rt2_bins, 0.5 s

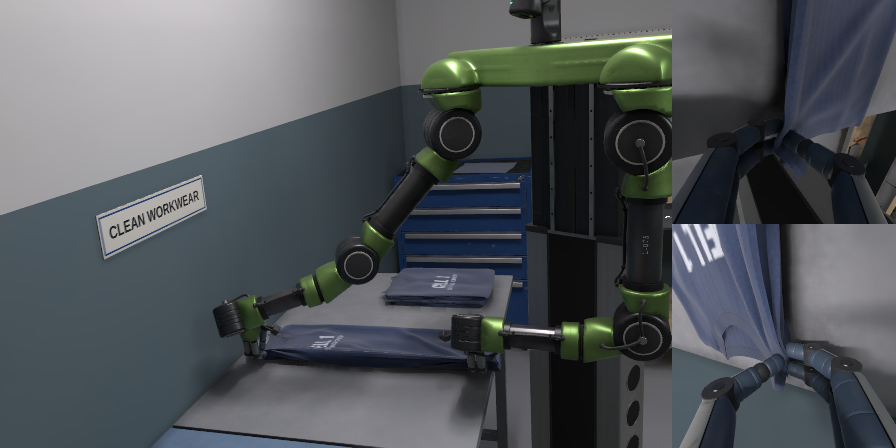R 395 -670 40, -37 -32 -87, 77 41 -48, 0, tips 0 -8 141, 12 9 144, -12 9 144. L 87 -164 41, -44 -27 -86, -73 -44 51, 0, tips 0 7 141, 12 -9 145, -12 -9 144. Base. Camera 1289 798 805, -61 -75 -25, -76 65 -9

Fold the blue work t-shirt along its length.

0 138 134 125 127 130 128 255 128 128 128 128 128 128 128 128 128 138 134 124 126 130 126 255 128 128 128 128 128 128 128 128 128 128 128 128
